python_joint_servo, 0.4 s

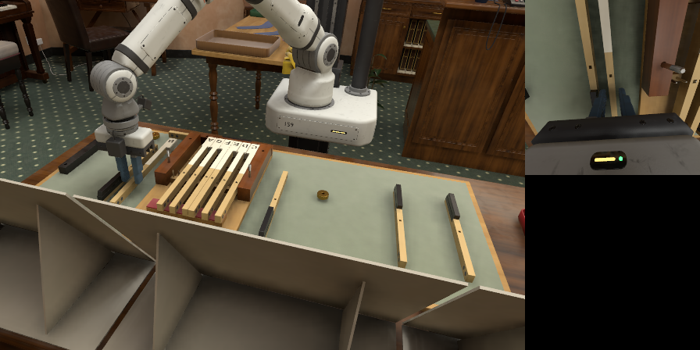R joints 31 48 79 0 53 -32, 610 -324 40, 0 1 -100, -3 100 1, 22. Torso joints 513. Base. Camera 1230 125 529, -81 -19 -55, -25 97 4
arm.servo_j([0.533, 0.845, 1.385, 0.005, 0.919, -0.566])
arm.gripper.move(0.022)
torso.move(0.513)
base.move(0.000, 0.000, 0.000)

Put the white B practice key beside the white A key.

arm.servo_j([0.533, 0.854, 1.387, 0.005, 0.906, -0.566])
